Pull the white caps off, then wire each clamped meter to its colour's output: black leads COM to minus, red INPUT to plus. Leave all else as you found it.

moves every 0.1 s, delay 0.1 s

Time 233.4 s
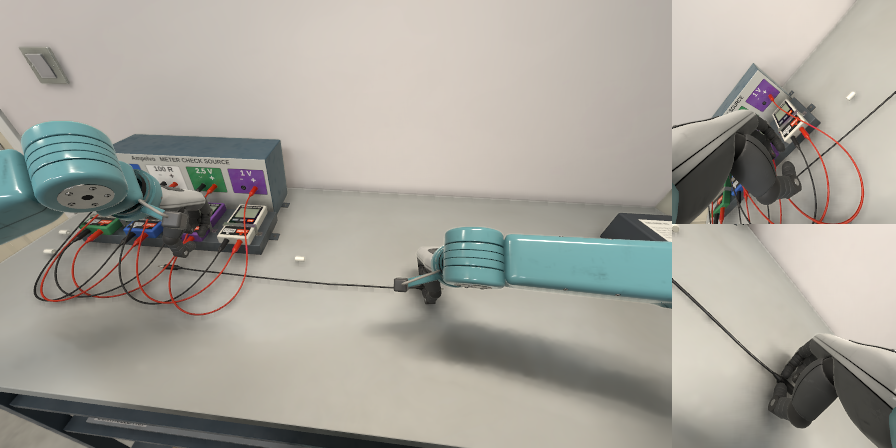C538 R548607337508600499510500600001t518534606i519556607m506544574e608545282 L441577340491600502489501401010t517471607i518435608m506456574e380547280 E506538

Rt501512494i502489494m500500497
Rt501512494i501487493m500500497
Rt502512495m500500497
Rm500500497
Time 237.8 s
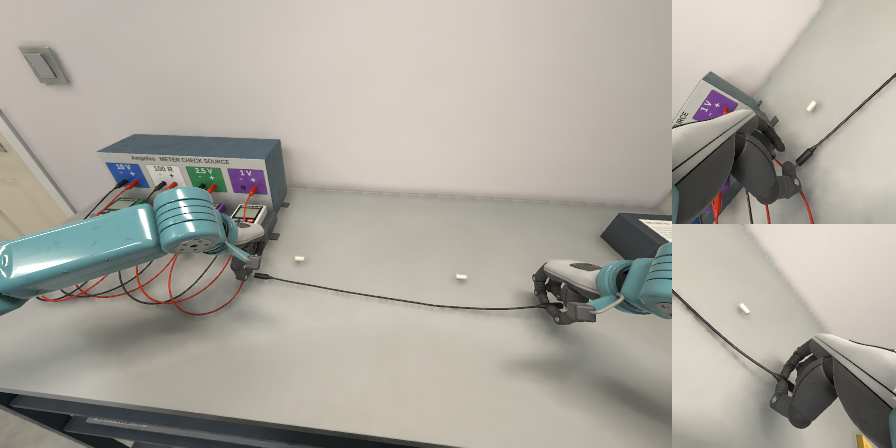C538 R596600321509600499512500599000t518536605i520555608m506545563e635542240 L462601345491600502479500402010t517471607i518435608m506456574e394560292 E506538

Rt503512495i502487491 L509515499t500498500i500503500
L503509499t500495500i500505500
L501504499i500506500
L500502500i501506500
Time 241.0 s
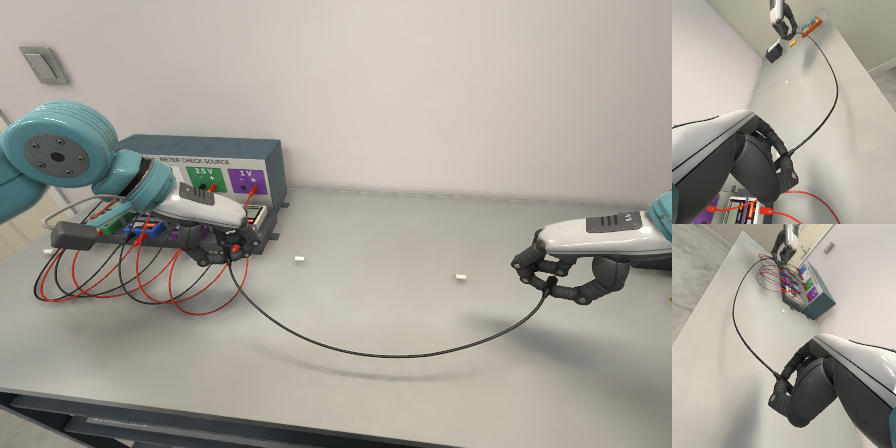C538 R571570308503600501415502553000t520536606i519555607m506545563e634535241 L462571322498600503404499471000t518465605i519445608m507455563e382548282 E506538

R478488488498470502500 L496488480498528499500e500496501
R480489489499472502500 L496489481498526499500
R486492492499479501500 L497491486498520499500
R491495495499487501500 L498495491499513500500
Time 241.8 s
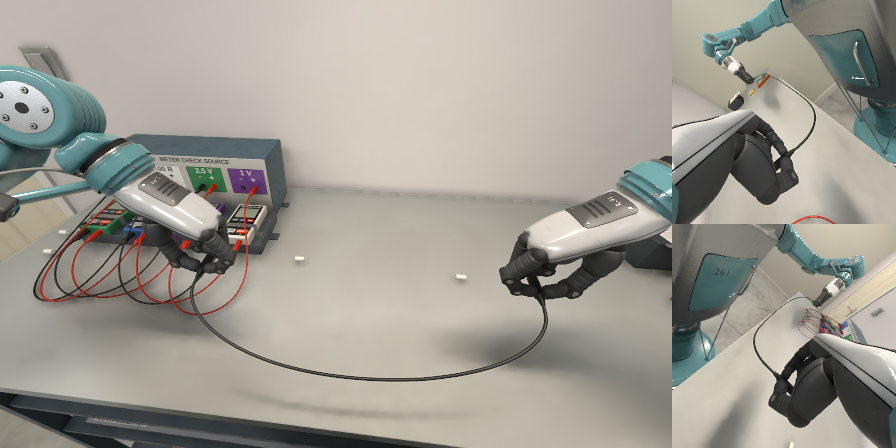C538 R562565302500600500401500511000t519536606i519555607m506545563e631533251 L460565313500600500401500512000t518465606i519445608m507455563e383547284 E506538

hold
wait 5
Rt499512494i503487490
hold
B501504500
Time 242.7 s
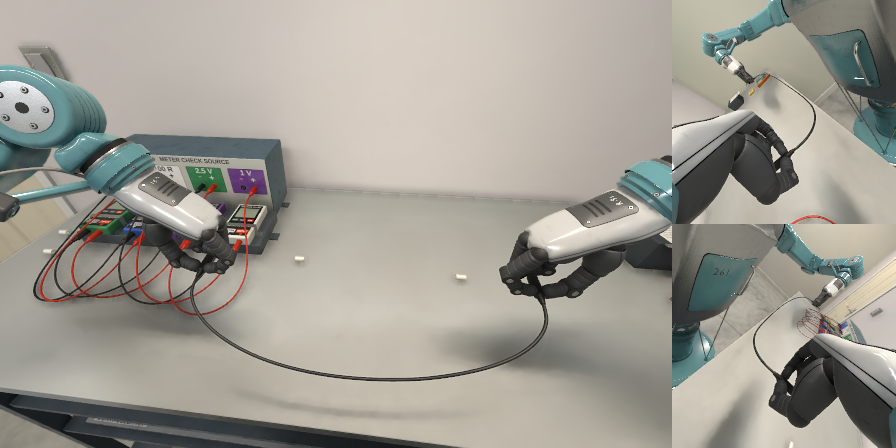C538 R562565302500600500401500511000t519536606i519555607m506545563e631533251 L460565313500600500401500512000t518465606i519445608m507455563e383547284 E506538

B503511500
B505520500
B507529500
B509537500
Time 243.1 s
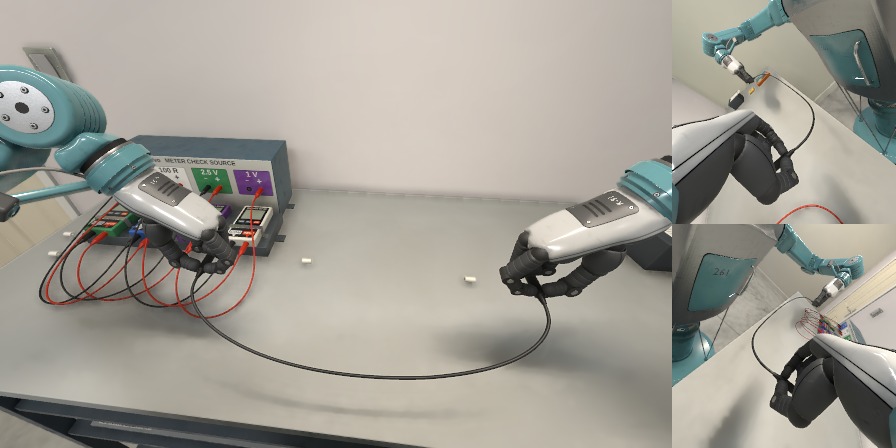C538 R562565302500600500401500511000t518536606i519556607m506545563e631533251 L460565313500600500401500512000t518465606i519445608m507455563e382547284 E506538

B510544500
B512551500
Lt501488494i503514490 B513557500
B514561501
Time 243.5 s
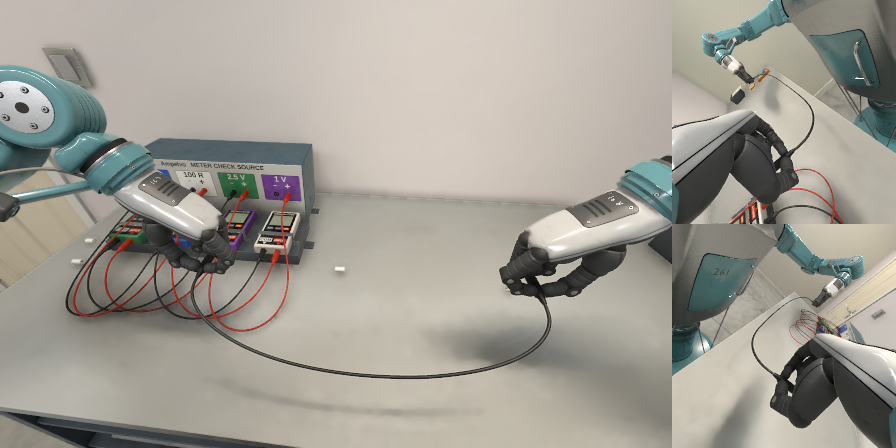C538 R562565302500600500401500511000t518536606i519556607m506545563e631533251 L460565313500600500401500512000t518465606i519445608m507455563e382547284 E506538

R499500500 B515563501
B516565500
B516566500
B516566500
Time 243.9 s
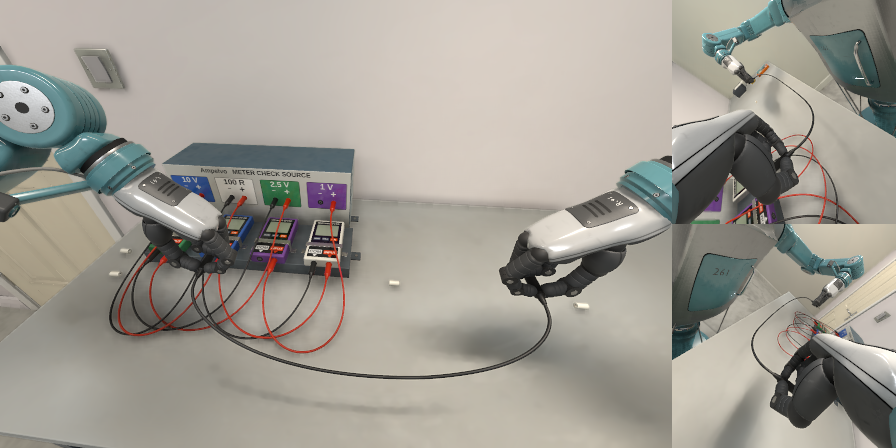C538 R562565302500600500401500511000t518536606i519556607m506545563e631533251 L460565313500600500401500512000t518465606i519445608m507455563e383547284 E506538

B515565500
B514562500
B513557501
B512552501
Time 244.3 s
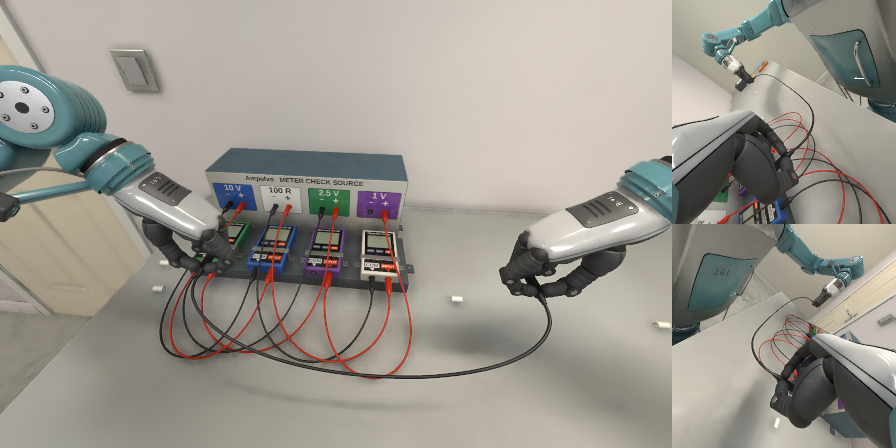C538 R562565302500600500401500511000t518536606i519556607m506545563e634533249 L460565313500600500401500512000t518465606i519445608m507455563e386547283 E506538

B511546500
B510539500
B508531500
B505523500
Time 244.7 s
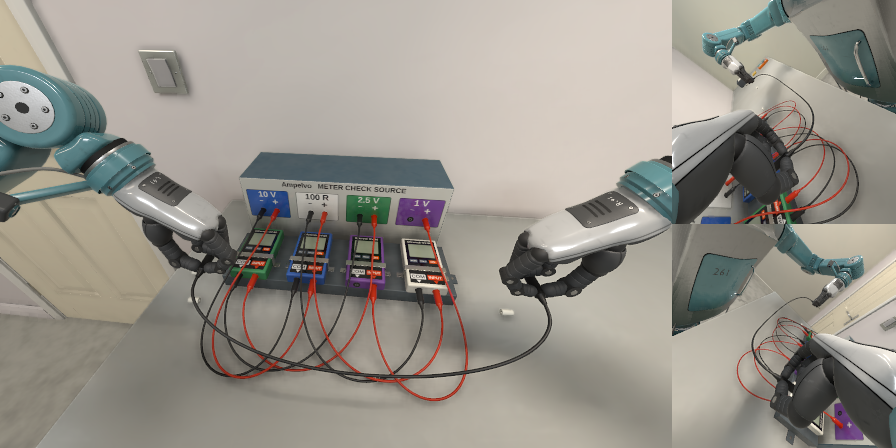C538 R562565302500600500401501511000t517536606i519556607m506545563e631533250 L460565313500600500401500512000t518465606i519445608m507455563e383547283 E506538

B503514500
B501506500
hold
hold
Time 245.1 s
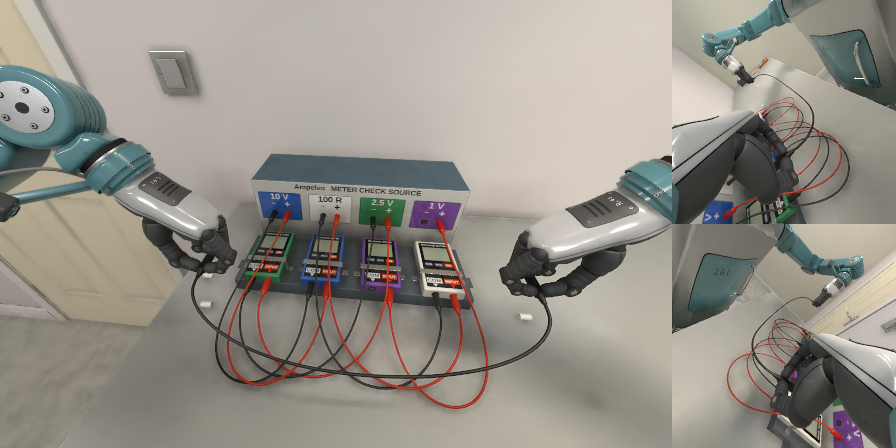C538 R562565302500600500401500511000t517536606i519556607m506545563e631533251 L460565313500600500401500512000t518465606i519445608m507455563e382547284 E506538

hold
hold
hold
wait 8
R492506514498501492500 L524511500499501494500
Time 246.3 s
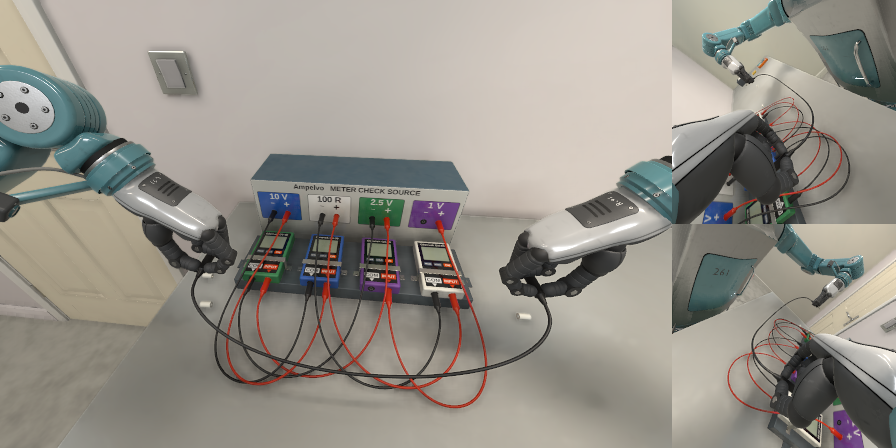C538 R562565302500600500401500511000t517536606i519556607m506545563e631533251 L460565313500600500401500512000t518465606i519445608m507455563e383547284 E506538

R485512528496501484500 L547521501499502488500
R481516536495502481500 L558527502498502485500
R481516535495502481500 L558526502498502484500
R482515536496502482500e457487545 L558525500499502485500e525526516
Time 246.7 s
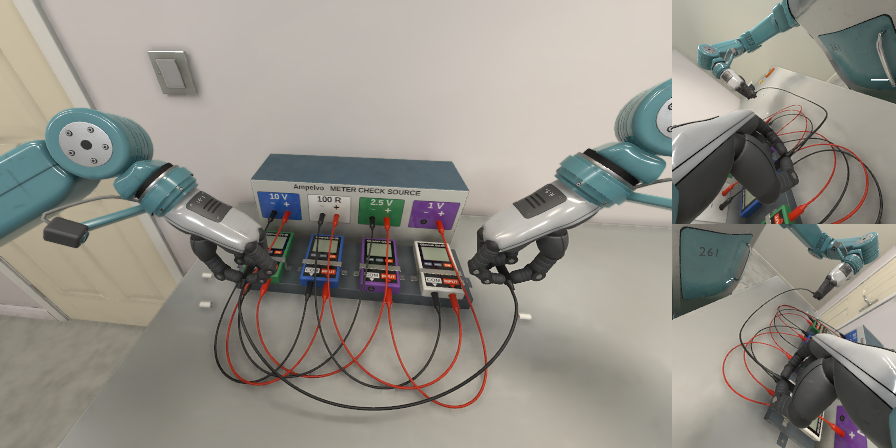C538 R557570313521597493403522513000t517536606i519556607m506545563e618528270 L479574313516599497402516514000t518465606i519445608m507455563e391556290 E506538

R483515540497501485500e455490540 L557526501499501487500e528525516
R485515546498501489500e454497536 L556527502500501490500e532524517
R488515550499501492500e454504532 L554527503500500493500
R491515550500500496500e456508527 L547526505
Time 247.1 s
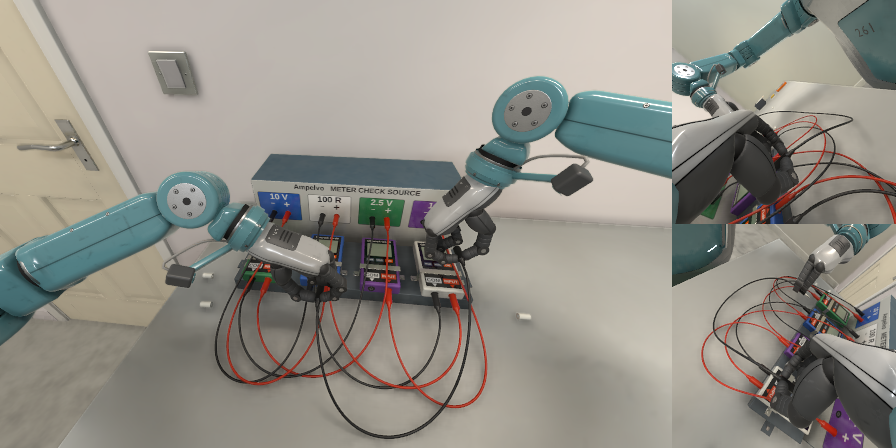C538 R551576331540591487410541513000t517536606i519556607m506545563e599526287 L503585314532595495407532516000t518465606i519445608m507455563e404566298 E506538

R493515545e460511522 L538524506
R497515535t502511495i503486490e469511515 L526522507501500499500
R499514525 L516519508
R500511514501500500500 L507513507
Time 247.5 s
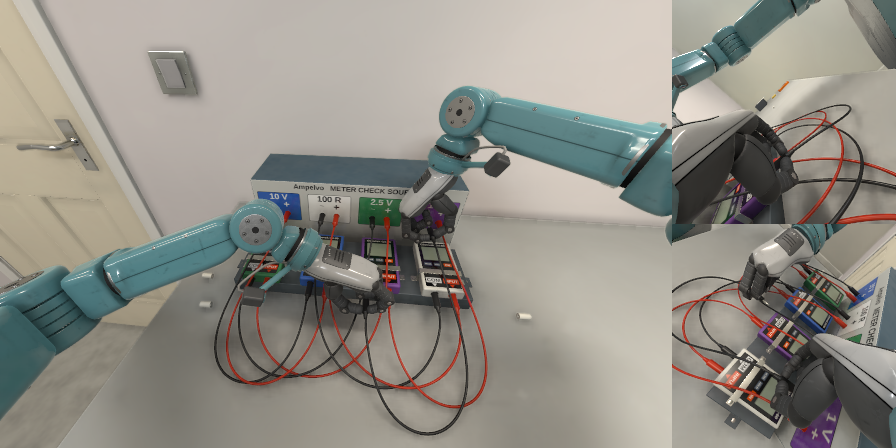C538 R548582348542590487411544512000t517536606i519555607m506545563e584531294 L517594316534594495407534516000t518465606i519445608m507455563e414571301 E506538

R500508507 L502508504
L500503502
L500501501t501486492i503515491
hold
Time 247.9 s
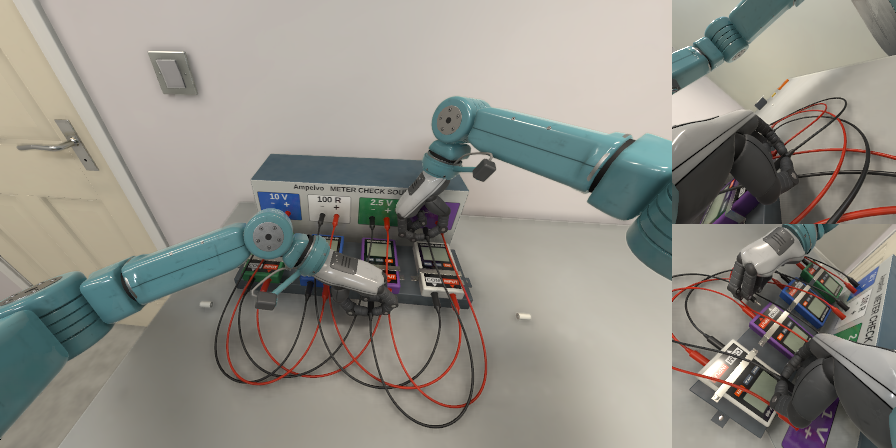C538 R548585351542590487411544513000t518536606i519555607m506545563e583532295 L519597318534594495407534516000t518465606i519445608m507455563e415573301 E506538

hold
hold
hold
R501500500
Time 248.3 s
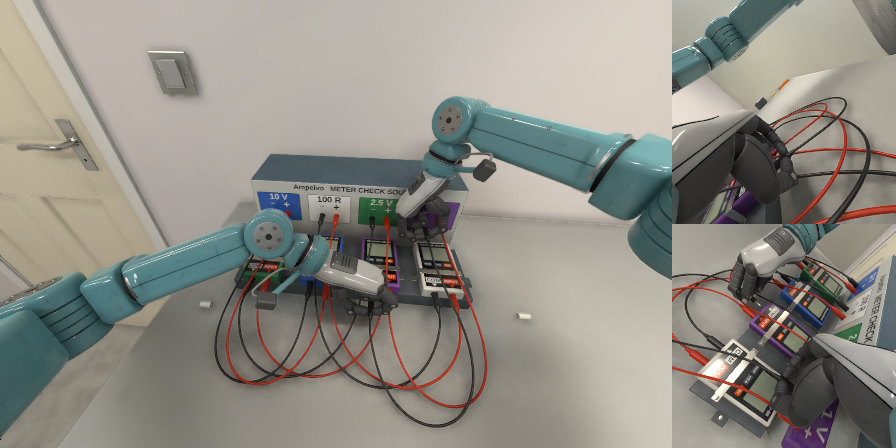C538 R549585351542590487411544513000t518536606i519555607m506545563e583532295 L519598318534594495407534516000t518465606i519445608m507455563e415573301 E506538

L501500500
R501500499
hold
hold
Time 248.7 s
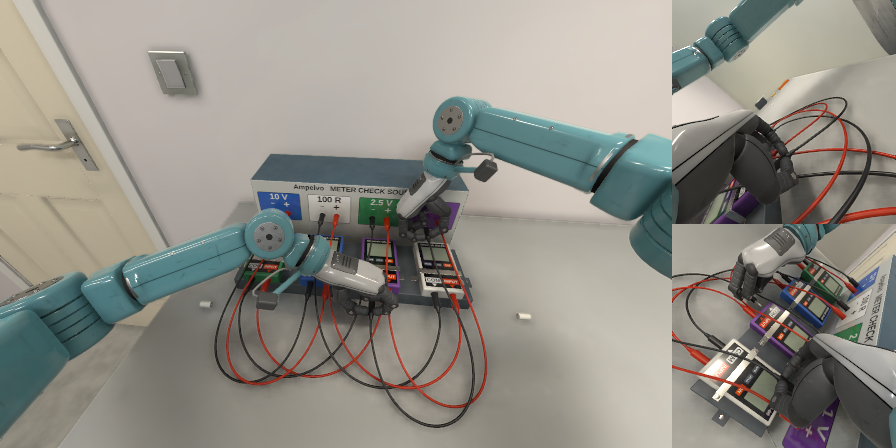C538 R549585351542590487411544513000t518536606i519555607m506545563e583532294 L519598318534594496407534516000t518465606i519445608m507455563e415573301 E506538

hold
R499500502500499500500 L500499501499499500500
R499500504499498500500 L500499502499497500500
R499500505499497500500 L500499504499497500500
R500500505501498500500 L500500505
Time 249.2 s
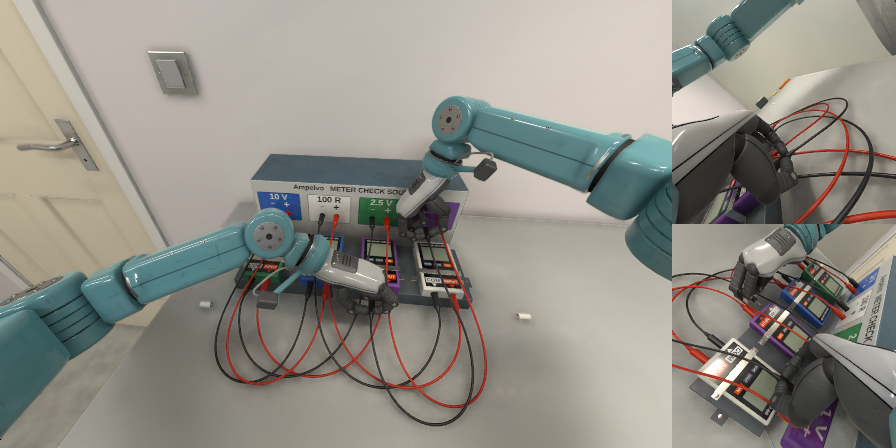C538 R549585352542590487411544511000t518536606i519555607m506545563e581533295 L519597318534594496407534513000t518465606i519445608m507455563e415572301 E506538

R501501505503499500500 L500500505
R501501505503499500500 L501500505
R500500504504498500500 L501500504
R500499505507497499500 L501500505
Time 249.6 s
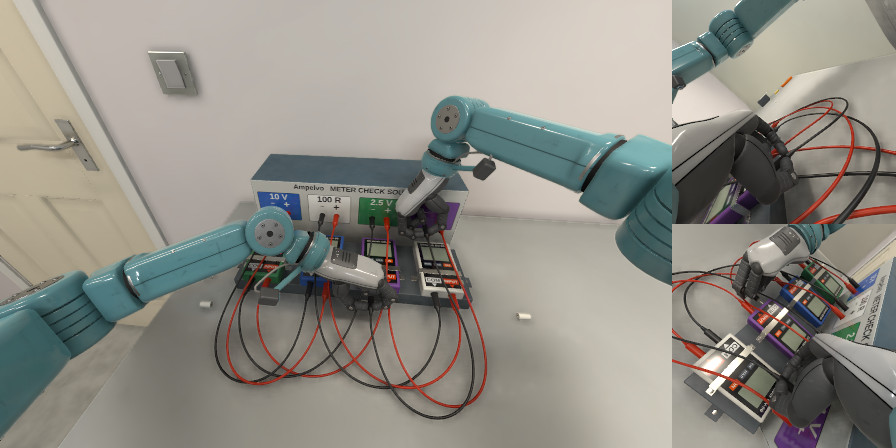C538 R549585354543590491410543510000t519536606i519555607m506545563e581533295 L519597321534594495407534513000t518465606i519445608m507455563e416572301 E506538

R501498506508497499500 L500500505
R501501500497501501500 L500500500
R502501500494503501500
hold
